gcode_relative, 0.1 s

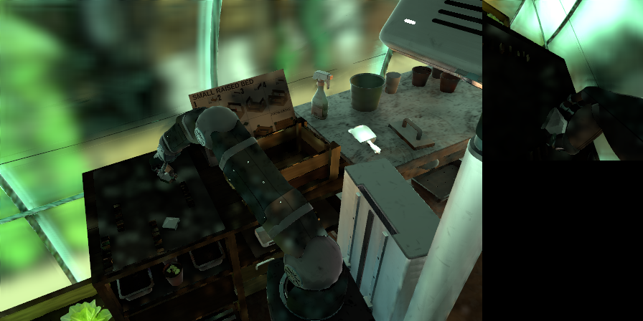R 374 -635 86, -17 -17 -97, 70 -72 0, 40, tips 16 19 124, 24 73 125, 6 74 125. Base. Camera 230 407 908, -10 -78 -62, -98 20 -10

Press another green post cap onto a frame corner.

G91 G1 X-7.9 Y-0.3 Z21.3 A-0.1 B0.0 C-0.5 S25.0
